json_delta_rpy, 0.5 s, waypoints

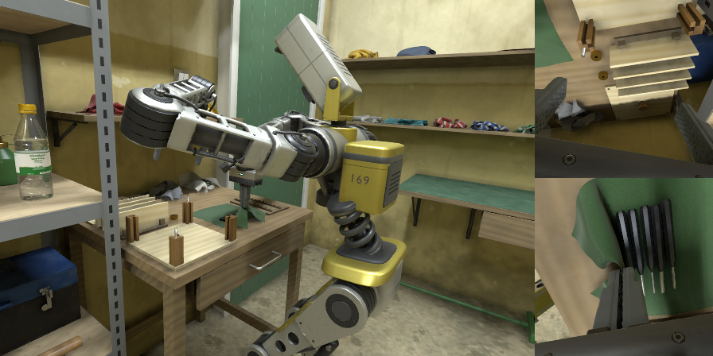R 339 26 866, 0 0 -100, 100 -1 0, 2. L 407 248 1034, 43 1 -90, 33 93 17, 110. Base. Camera -298 791 1182, 57 -79 -22, -80 -59 6

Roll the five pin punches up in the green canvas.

{"right": {"position": {"x": -4.5, "y": -0.1, "z": -1.6}, "rotation": {"roll": 0.1, "pitch": -0.1, "yaw": -0.4}, "grip": 0.03}, "left": {"position": {"x": 0.0, "y": 0.1, "z": -0.1}}}
